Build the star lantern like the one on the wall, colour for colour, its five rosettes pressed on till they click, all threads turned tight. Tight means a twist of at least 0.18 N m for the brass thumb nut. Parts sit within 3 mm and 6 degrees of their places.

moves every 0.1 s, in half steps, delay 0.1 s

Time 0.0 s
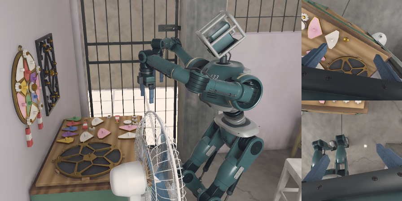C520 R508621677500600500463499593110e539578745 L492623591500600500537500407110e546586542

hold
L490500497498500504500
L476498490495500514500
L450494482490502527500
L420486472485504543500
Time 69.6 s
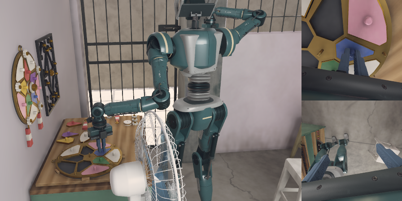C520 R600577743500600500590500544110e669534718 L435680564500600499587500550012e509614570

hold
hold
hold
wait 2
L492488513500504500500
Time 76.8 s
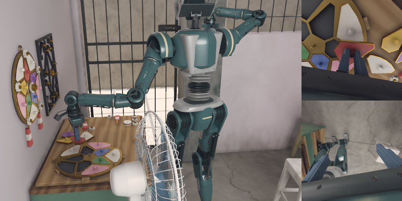C520 R599577743500600500590500544110e669535718 L404668573501600501459500591012e478616578

L505528408498418501500
L501530427497436500500
L499524458497462500500
L498516484500484500500
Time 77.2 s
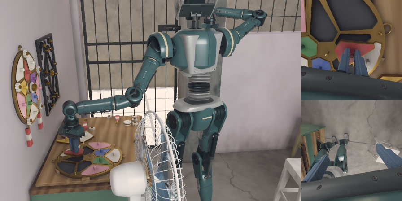C520 R600577743500600500590500544110e669535718 L405674552501600500412500548012e476614577

L498508497
hold
L500502500500500500500
hold
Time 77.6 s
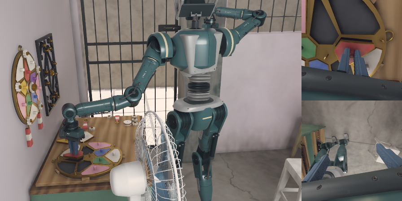C520 R600577743500600500590500544110e669535718 L405675551500600501410500544012e475614578

L500502500499500498500
L500506500500500493500
L503512500501500487500
L503514500
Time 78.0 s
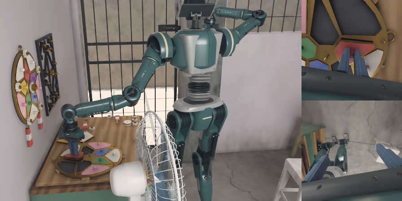C520 R600577743500600500590500544110e669535718 L405676551504600500410503544012e473613578

L500512500
L497506500
L494502499
L494502499500500507500
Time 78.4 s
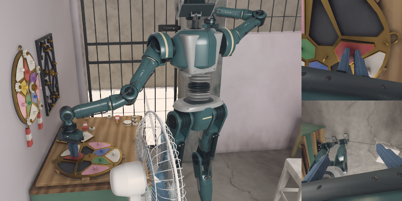C520 R600577743500600500590500544110e669535718 L405678551506600501410506544012e470612579

L497504500498500514500
L503506500498500511500
L503508500
L500508500
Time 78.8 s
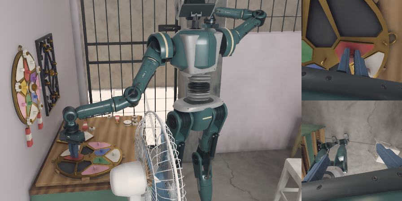C520 R600577743500600500590500544110e669535718 L405679551500600500410500544012e474614579

L500504500
hold
hold
L502502499500500500512
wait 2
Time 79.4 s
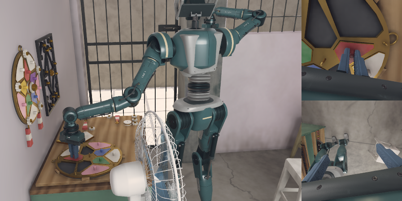C520 R600577743500600500590500544110e669535718 L404680551500600500410500544012e474614579

hold
hold
hold
L500488503500502500500e502502503
L500474510500508500500e507502500
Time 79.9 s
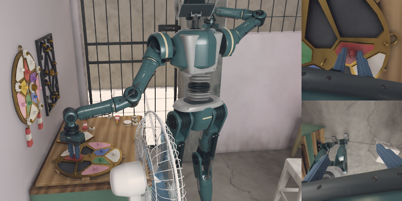C520 R600577743500600500590499544110e669535718 L405680550500600500410500544024e474614579

L500458530500528500500e517502493
L500448552500552500500e523502488
L498452576500574500500e522500489
L496462590502588499510e511498492
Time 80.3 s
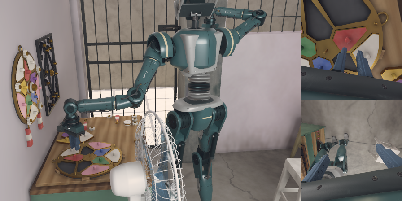C520 R600577743500600500590499544110e669534718 L405670559499600500426500567024e478615578

L488480595502594499500
L482494597502596499500
L476500596502596499500
L471500596500596500500e463486510
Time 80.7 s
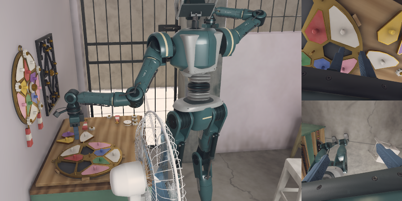C520 R600577743500600500590499544110e669534718 L402667579501600500488500599034e478614576

L463500596500596500500e453486517
L459504597502596499500e444482521
L453514596502596499500e437478529
L448522592501594502500e432478539
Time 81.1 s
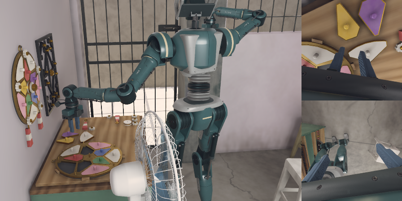C520 R600577743500600500590500544110e669535718 L394668600501600499557500582034e468610579

L445526587501590502500e432480552
L447528580503582500500e435484560
L456522559503562500500e452490550
L471516536501538502500e471496536
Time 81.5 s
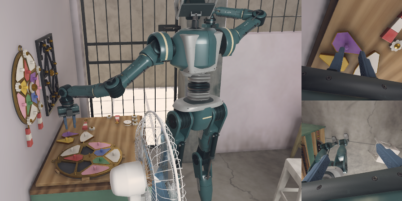C520 R599577743500600500590500544110e669534718 L382673618501600499595500532034e453606590

L487508517501518502500
hold
L502502499500500500500
hold
L500498500
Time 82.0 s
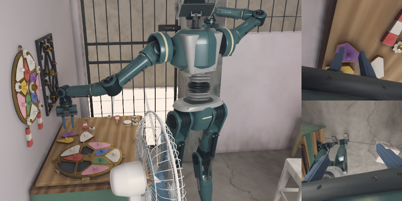C520 R600577743500600500590499544110e669534718 L380675621500600499598500520034e449605595

L500492497
L501486492500498500500
L502490479500494500500
L500498470500494500500
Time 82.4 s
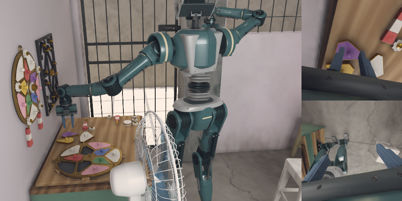C520 R600577743500600500590500544110e669534718 L380673620500600499598500521034e449604594

L501508474500496500500
L501512487500496500500
L499510496
L500504500
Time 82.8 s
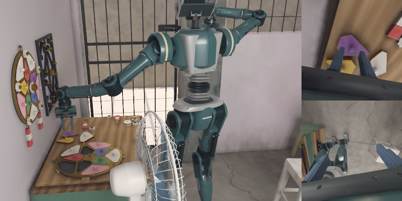C520 R600577743500600500590500544110e669534718 L380674615500600499597500525034e450604592

hold
hold
L500514500
L500528500
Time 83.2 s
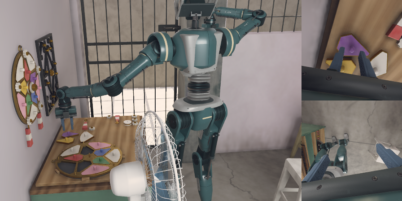C520 R600577743500600500590500544110e669534718 L380675615500600499597500525034e450604592

L500530500
L500522500
L500512500
hold
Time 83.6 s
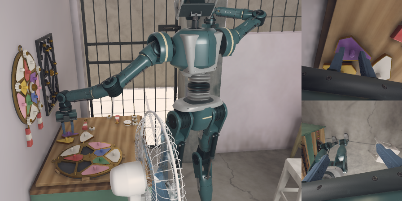C520 R599577743500600500590499544110e669534718 L380681615500600499597500525034e450606595

hold
L500500500500500500466
hold
hold
hold
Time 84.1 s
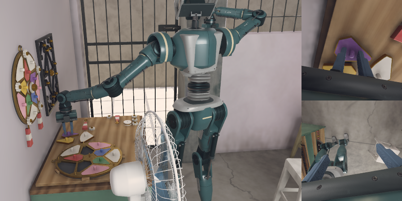C520 R600577743500600500590500544110e669534718 L380681615500600499597500525026e450606595

hold
hold
hold
hold
L499486498
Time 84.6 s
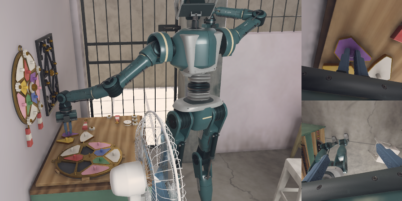C520 R600577743500600500590499544110e669534718 L380681615500600499597500525012e450606595

L499472498
L502458499500498500500e504490482
L507452493500492500500e510490476
L518456474500472500500e524494465
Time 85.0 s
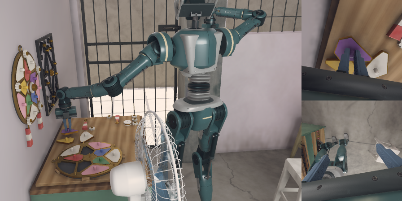C520 R600577743500600500590499544110e669535718 L380674615500600499596501526012e450605592

L531466455500450500500e538504457
L547482436500430500500e555516453
L556494424499414498500e567524456
L559500418500408497500e572528463
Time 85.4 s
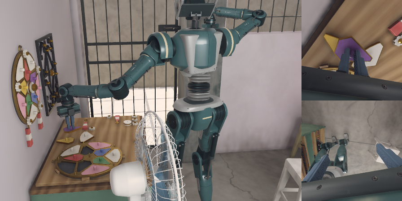C520 R599577743500600500590499544110e669534718 L388668604499600499578501563012e458606583

L560500416502406499500e574528469
L560502416500406500500e573528474
L560504419499406498500e570526481
L558512420499406498500e566526489
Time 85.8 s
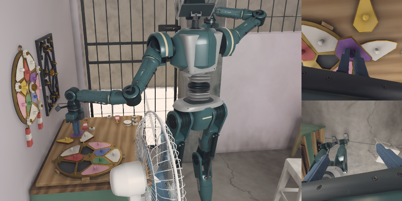C520 R600577743500600500590500544110e669534718 L401668586500600500518500598012e475612576

L557518422500410500500e562526497
L549526432500422500500
L540528449500440500500
L525524470497464500500
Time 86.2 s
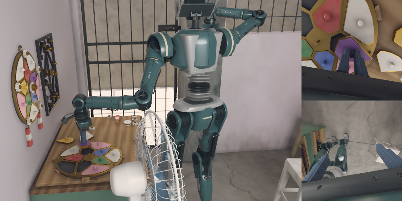C520 R600577743500600500590499544110e669534718 L412671572500600501462499592012e488617575

L511516487499484498500
L500508497500496500500
hold
hold
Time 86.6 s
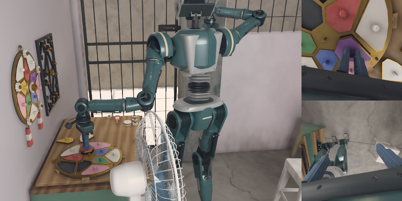C520 R599577743500600500590499544110e669534718 L415675568499600500446500584012e491619576

L500500500500500500500
L500500500499500498500
L502506499492500496500
L500512497488500494500
L499514498491500494500
L500512500
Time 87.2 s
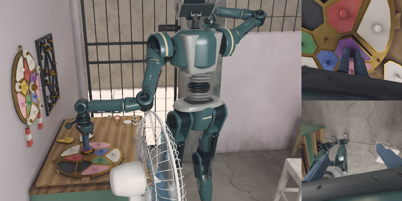C520 R600577743500600500590500544110e669535718 L415677568502600495446505584012e489619576

L500506503
L498502507501500502500
L498502504508500504500
L500504500514500505500
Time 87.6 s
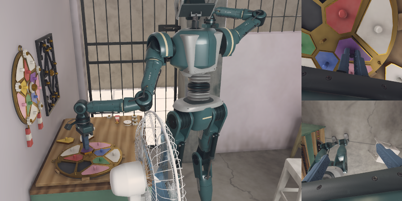C520 R600577743500600500590500544110e669535718 L415678568503600494446507584012e488619576

L502508499
L502510499
L500508500500500500500
hold
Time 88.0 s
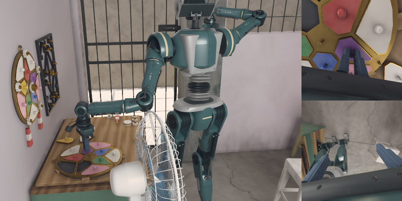C520 R600577743500600500590500544110e669535718 L415680568501600500446501584012e490619577

hold
L500502500500500500512
hold
hold
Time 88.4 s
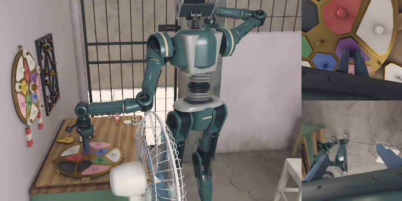C520 R600577743500600500590500544110e669534718 L415680568501600500446501584017e490619577

hold
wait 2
L500478500
L500458500e502494493
L500450500e501492492
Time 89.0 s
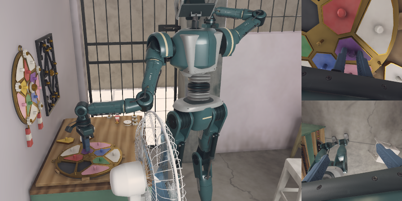C520 R599577743500600500590499544110e669535718 L415679568501600500446501584024e490619576

L500454500e501490492
L499470498
hold
hold
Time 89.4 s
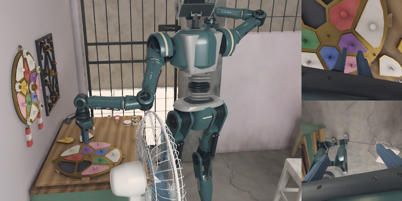C520 R600577743500600500590499544110e669534718 L415670568500600500446501584024e490617575

hold
B497501500
B487505500
B473511500
